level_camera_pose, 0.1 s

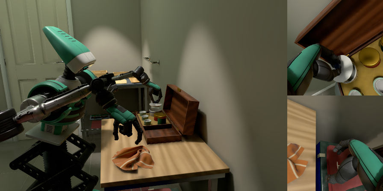R -72 374 838, -1 100 0, 94 1 -35, 70, tips 15 4 124, 24 90 125, 7 89 126, -10 40 66, -21 39 59. L 66 425 1533, 1 100 0, -99 1 -15, 8, tips 16 -35 124, 25 -59 126, 6 -57 125, -10 -43 56, -22 -42 51. Base. Camera 547, -1 24 97, 100 3 0
R482594460499600500594501465070t500500500i500500500m500500500r500500500l500500500 L517606633501600500401501485008t500500500i500500500m500500500r500500500l500500500 B500500500

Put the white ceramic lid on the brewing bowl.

R482594459499600500594501465071 L517610634500600499401500484000t503485495i497511496m500505497r500501500l501501500
